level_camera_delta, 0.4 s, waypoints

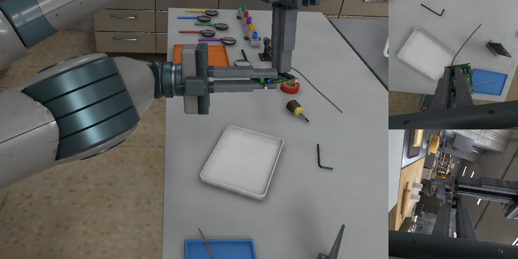R 160 356 630, 99 -11 -9, -9 -98 16, 11. L 185 344 666, 9 98 -16, 40 -19 -90, 9. Camera 652, 3 61 79, 100 -4 0

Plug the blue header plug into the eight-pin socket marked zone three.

R500502501499500501489 L499497502503500502491
